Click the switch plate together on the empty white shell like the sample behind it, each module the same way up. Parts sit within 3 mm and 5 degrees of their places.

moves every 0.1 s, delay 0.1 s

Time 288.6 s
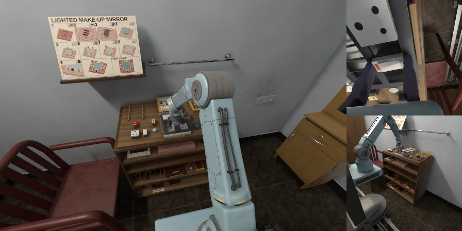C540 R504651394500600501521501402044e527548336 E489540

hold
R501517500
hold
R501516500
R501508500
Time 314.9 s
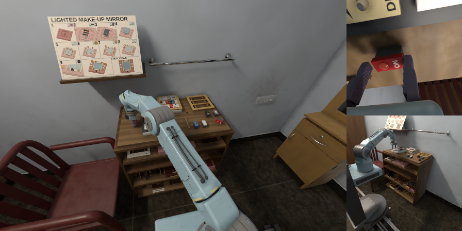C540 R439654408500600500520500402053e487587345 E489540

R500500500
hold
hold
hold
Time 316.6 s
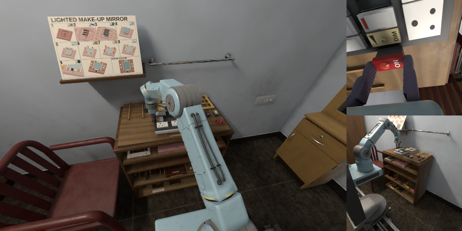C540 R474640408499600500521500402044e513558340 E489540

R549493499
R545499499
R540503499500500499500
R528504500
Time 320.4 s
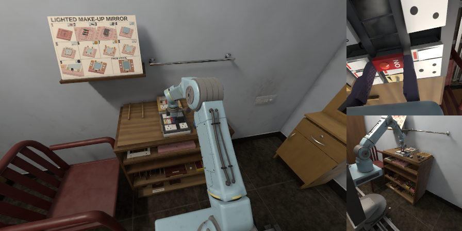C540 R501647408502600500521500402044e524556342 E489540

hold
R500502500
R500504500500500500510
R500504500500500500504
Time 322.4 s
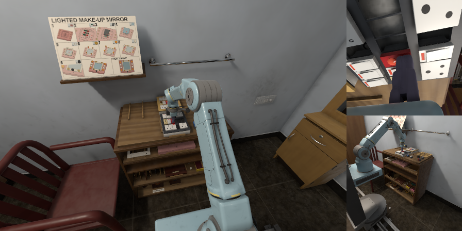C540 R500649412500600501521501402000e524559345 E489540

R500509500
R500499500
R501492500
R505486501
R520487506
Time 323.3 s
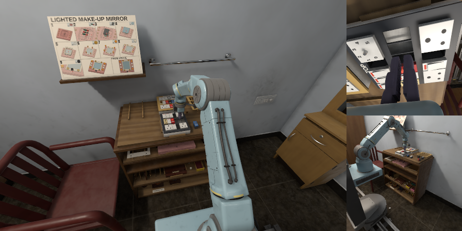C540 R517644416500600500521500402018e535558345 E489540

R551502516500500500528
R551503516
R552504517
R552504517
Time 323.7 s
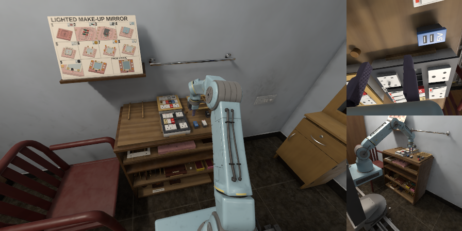C540 R539645423500600500521500402053e547563349 E489540

R551503516
R551503516
R551503516
R548503515
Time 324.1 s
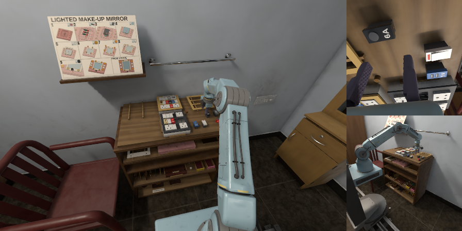C540 R562646430500600500521500402053e557573353 E489540

R543503514
R531503510
R519501506
R509500503
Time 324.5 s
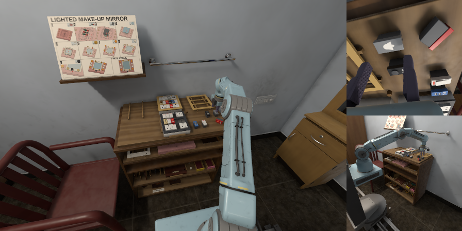C540 R578647435500600500521500402053e564583356 E489540

hold
hold
hold
R499507498
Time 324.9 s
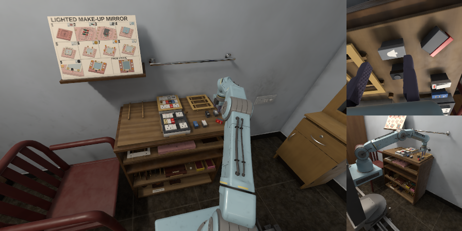C540 R579647436500600500521500402053e564583357 E489540

R499515497500501500500
R500518498
R500515500
R500508501
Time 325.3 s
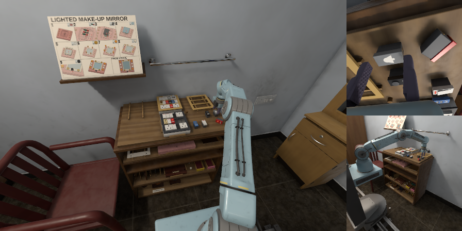C540 R579653435500600500520500402053e565584357 E489540

hold
hold
R500501500500500500482
hold
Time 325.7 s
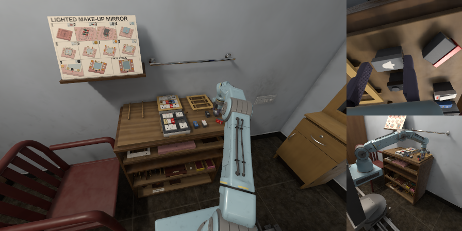C540 R579654435500600500520500402053e565585357 E489540

R500500500
hold
hold
hold
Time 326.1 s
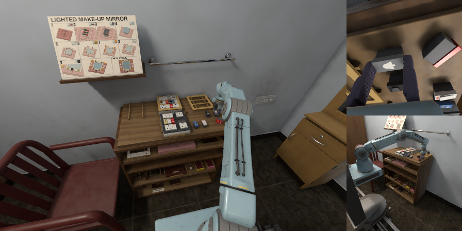C540 R579654435500600500520500402044e565585357 E489540

hold
hold
R499494500
R496487499
R486477498
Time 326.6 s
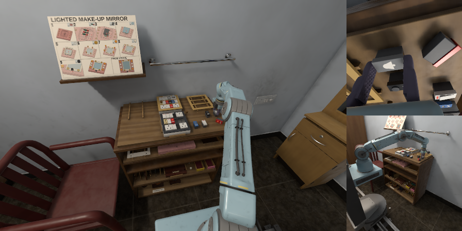C540 R579653435500600500520500402044e564583357 E489540

R475472496
R462476494
R453484492
R449491491
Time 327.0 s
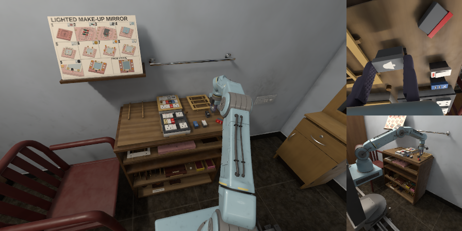C540 R563642433500600500520500402044e556573353 E489540

R449495491
R448497491
R448497492
R448496491
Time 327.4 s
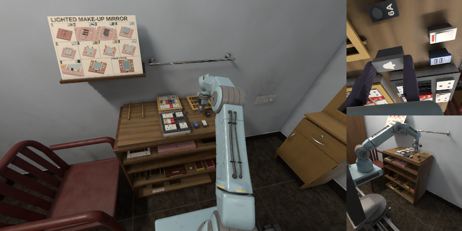C540 R541640429500600500520500402044e545566351 E489540

R447496491
R448496491
R449497492
R452498492
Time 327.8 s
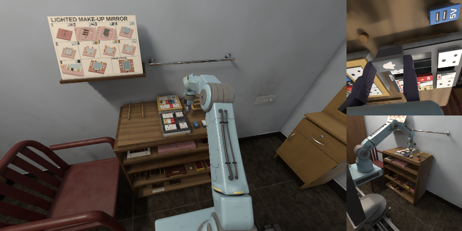C540 R521639426500600500520500402044e534563349 E489540

R456500493
R469503495
R482505497
R493503499
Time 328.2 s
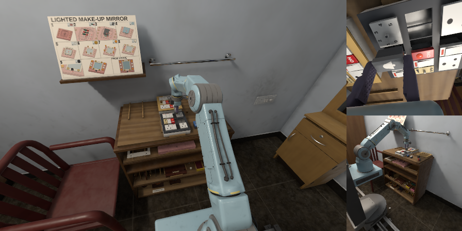C540 R505639423501600500520500402044e526564348 E489540

hold
hold
hold
R501509501500499501500
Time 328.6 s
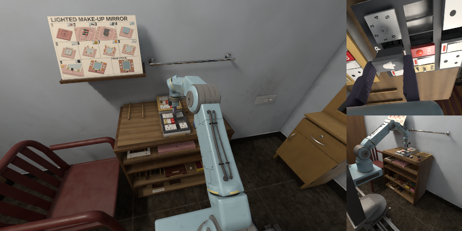C540 R504640423500600500520500402044e526564348 E489540

R501517502
R501520502
R500517500
R501510499
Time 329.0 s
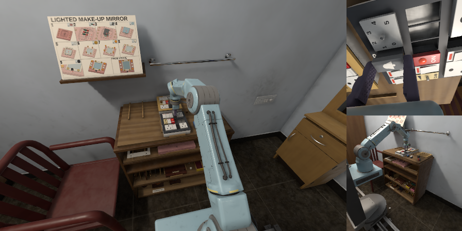C540 R504647423499600500521500402044e526567350 E489540

hold
R500500500
hold
R500501500
R500506500
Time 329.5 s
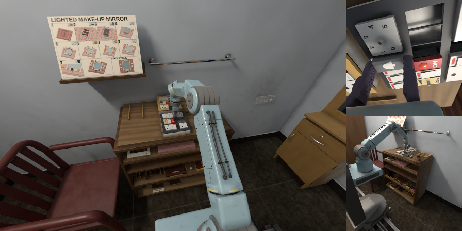C540 R504648423499600500521500402044e526567351 E489540

R500513500
R500517500
R500517500
R500517500
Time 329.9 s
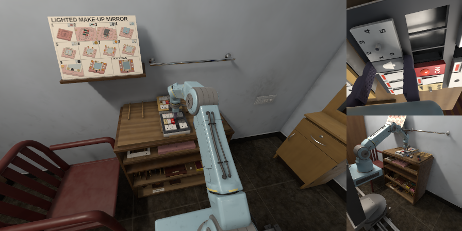C540 R504651424499600501521501402044e526569352 E489540

hold
hold
R500508500
R500501500499500500510
R500499500499500500509
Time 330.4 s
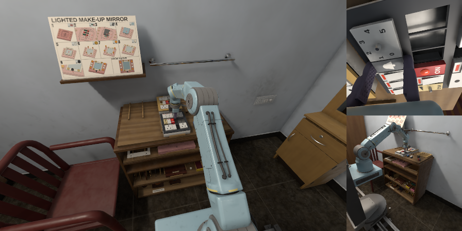C540 R504651424500600500521501402044e526568351 E489540

hold
hold
R500498501
R500493501
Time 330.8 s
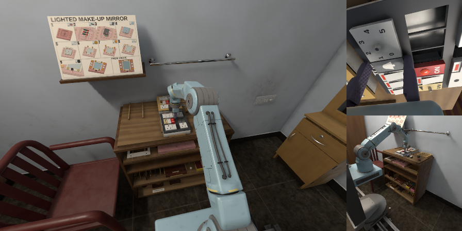C540 R504651423500600500521500402053e526569351 E489540

R502487500
R509482499502498499500
R519483498505495497503
R533490497507492495500
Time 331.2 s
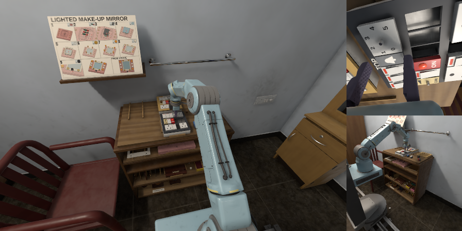C540 R508645423502600503524503403055e528564348 E489540

R542497496508489493500
R543502496509488492500e511480486
R539503496509488491500e507483487
R539503497508489490500
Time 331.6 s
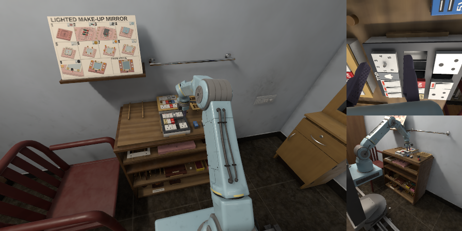C540 R524644421510598515539510408056e534555342 E489540

R542503497508489490500
R540503496509489490500
R539503496508489490500
R542503496508489490500
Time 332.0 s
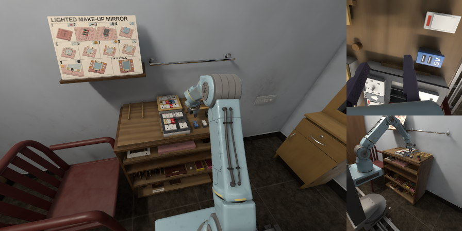C540 R541646420520593530556514418056e537550338 E489540

R546504496507489489500
R544504496507490488500
R541505497506491488500
R536504497505492489500
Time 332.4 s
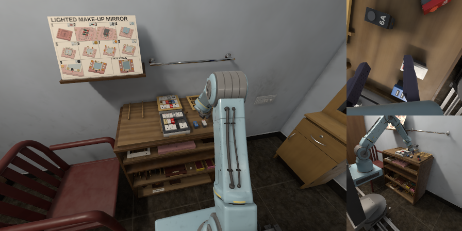C540 R560647418529585543570512430056e537549336 E489540

R533504497505492490500
R530504497505493491500
R529504498504493491500
R529504498504493491500e464525515
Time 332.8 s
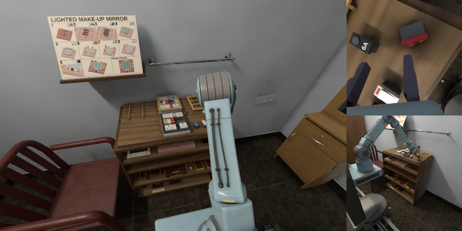C540 R574649417535577553579506439056e525554340 E489540

R523502498504495492500e472523513
R516500499503497494500e483517509
R509500500e491510506
Re497504503
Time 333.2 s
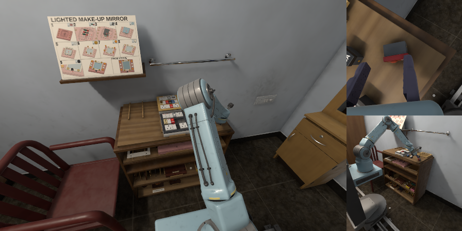C540 R583650416539571559583500445056e517561344 E489540

hold
hold
R500502497
R500504495
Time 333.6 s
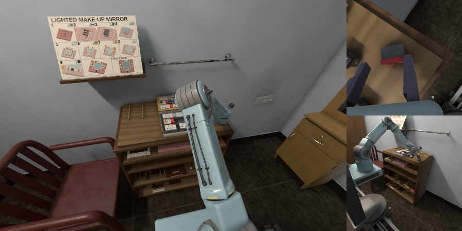C540 R583651416539571559583500444056e517561344 E489540

R501507497
R502509501
R502511503
R502511504
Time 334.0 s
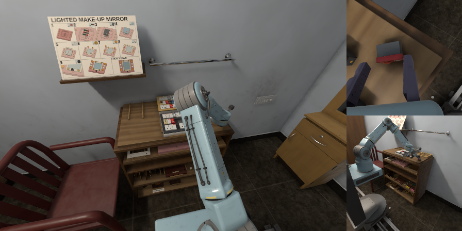C540 R584654415539571559583500444056e515565347 E489540

R502511504
R502511504
R500506503
R499502502
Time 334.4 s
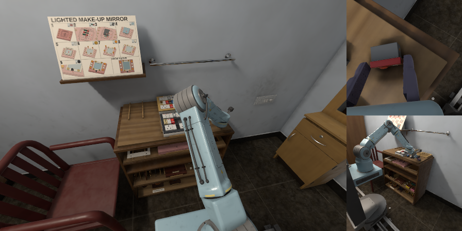C540 R585658417539571559583500444056e515569349 E489540

R498500501
hold
R500500500500500499479
hold
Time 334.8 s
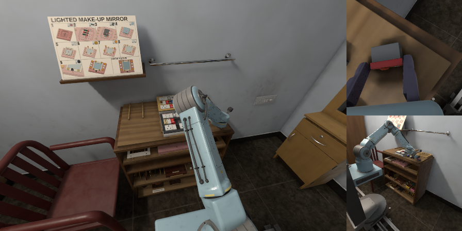C540 R584659417539571559583500444056e515569349 E489540

hold
R500499500
hold
hold
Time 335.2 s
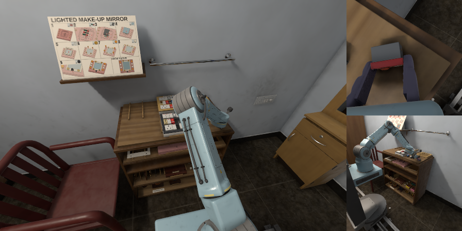C540 R584658417540571559583499444044e514569349 E489540

hold
hold
R500496500500501502500
R500492500499501504500
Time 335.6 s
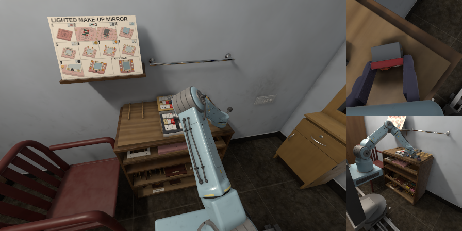C540 R584658417539571558583500444044e516568349 E489540

R500494499498502505500
R500497500497502506500
R500500500497502506500
R501500499497502506500
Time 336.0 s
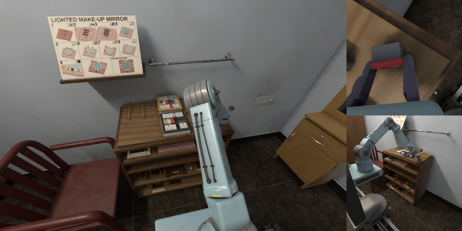C540 R584656417535576555581505441044e527560346 E489540

R499500500497502506500
R500501499497502506500
R500501499497502506500
R500498501497502506500
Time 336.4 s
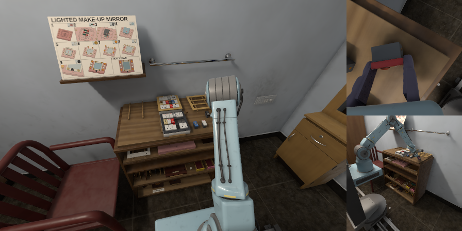C540 R584657417530581550579509439044e545554342 E489540

R500497501497502506500
R499498500497502507500e543499489
R498500500496503509500
R499499500495504512500
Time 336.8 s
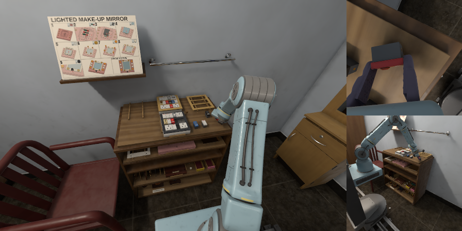C540 R584655417523586545575514435044e565553337 E489540

R499500500494504513500
R499499500494504513500
R498500500494505514500
R498499500492506517500
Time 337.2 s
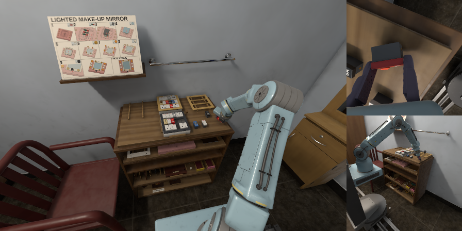C540 R583655417506594534565523427044e581558334 E489540

R497499500487509525500
R497498500482511531500
R498498501480512530500
R497498501479511526500
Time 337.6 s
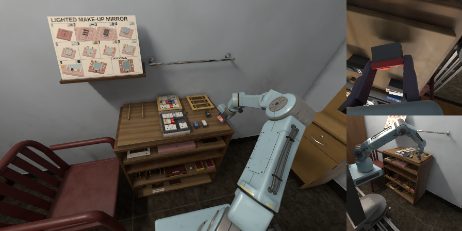C540 R583654417473595514544525414044e595572335 E489540

R496499500478510523500
R497499500478510523500
R498499500480509521500
R498500500483507517500
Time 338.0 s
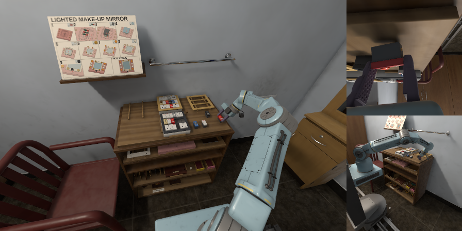C540 R582653418443582492525508403044e596590344 E489540

R497503500488505511500
R499507499494502505500
R500507499
R500505500500500500500
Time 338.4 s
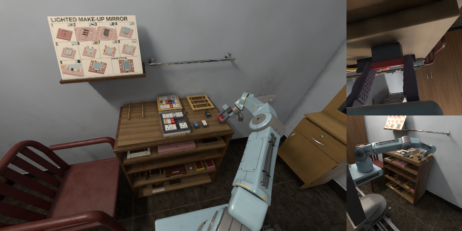C540 R581654418434574487520501402044e596598348 E489540

hold
hold
R500505500499500499510
R500505499499500499509
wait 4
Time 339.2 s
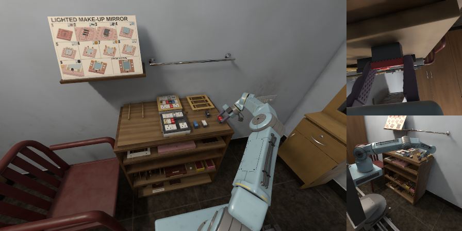C540 R581655418434574487520500402046e596598348 E489540

R500500500500500500500
R500499500
R500497500
R500492500
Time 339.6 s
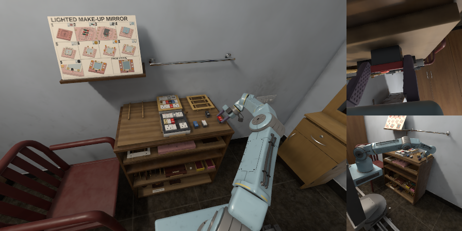C540 R581655417434574487520500402053e596598347 E489540

R500487500501500497500
R500483500502500490500
R500484499504500480500
R500490499506500470500e484449488
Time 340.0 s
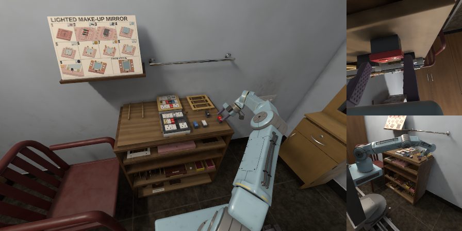C540 R581649417443581488520500402053e593587345 E489540

R501495499507500466500
R501498500507500467500
R501499500506500473500
R500499500504500481500
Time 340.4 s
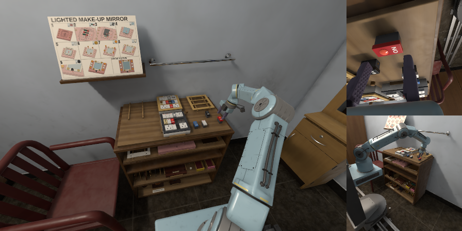C540 R582648417486599497520500402053e582569341 E489540

R501500500502500490500
R500501500501500496500
hold
hold
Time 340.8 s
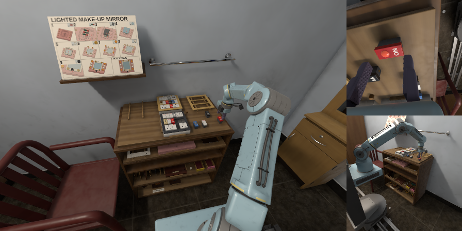C540 R582648417500600500520500402053e579566341 E489540

R501506501
R501513501
R501517501
R500515501
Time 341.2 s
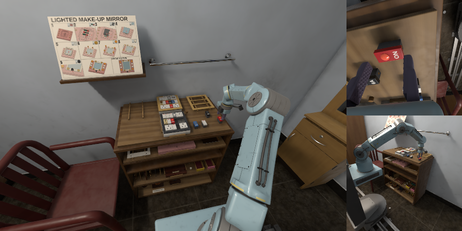C540 R582651417500600500520500402053e580568343 E489540

R500509501
hold
hold
R500500500500500499482
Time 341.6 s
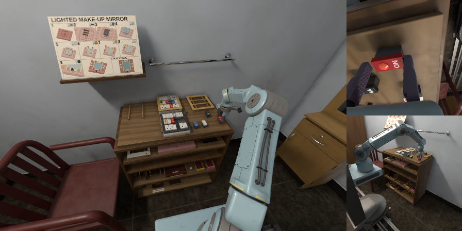C540 R582654418500600500520500402053e580569343 E489540

hold
hold
hold
hold
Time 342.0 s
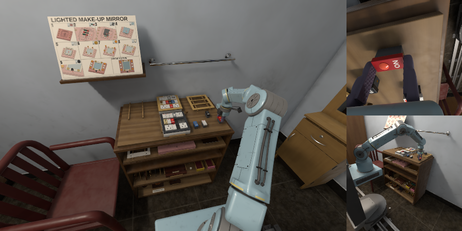C540 R582654418501600500520500402044e580569343 E489540

hold
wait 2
R498495500
R493489498
R481485494
